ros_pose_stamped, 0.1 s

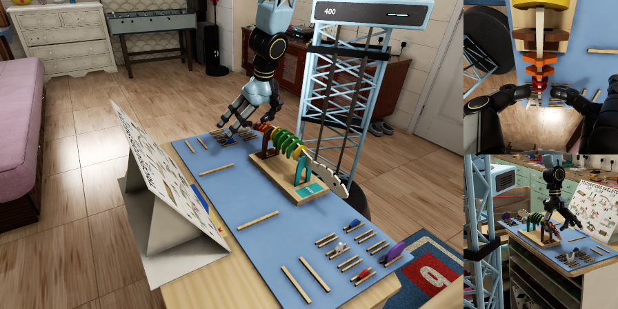R 463 -190 901, -12 -14 -98, 81 -58 -2, 33, tips 0 -29 158, 30 122 159, 0 27 160, -30 122 159. Base. Camera 1263 129 1348, -74 -38 -56, -46 89 -1
pose: {position: {x: 0.4634, y: -0.1900, z: 0.9007}, orientation: {x: 0.885, y: 0.456, z: -0.087, w: 0.032}}
gripper: {position: 0.0327}
thumb: {thumb_x: 0.0000, thumb_y: -0.0291, thumb_z: 0.1578}
index: {index_x: 0.0303, index_y: 0.1223, index_z: 0.1588}
middle: {middle_x: 0.0000, middle_y: 0.0269, middle_z: 0.1603}
ring: {ring_x: -0.0303, ring_y: 0.1221, ring_z: 0.1589}
base: {forward: 0.0000, left: 0.0000, turn_left: 0.000}

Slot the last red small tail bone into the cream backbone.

pose: {position: {x: 0.4749, y: -0.1781, z: 0.9296}, orientation: {x: 0.885, y: 0.456, z: -0.087, w: 0.032}}
gripper: {position: 0.0443}
thumb: {thumb_x: 0.0000, thumb_y: -0.0352, thumb_z: 0.1576}
index: {index_x: 0.0303, index_y: 0.1235, index_z: 0.1576}
middle: {middle_x: 0.0000, middle_y: 0.0325, middle_z: 0.1603}
ring: {ring_x: -0.0303, ring_y: 0.1233, ring_z: 0.1577}
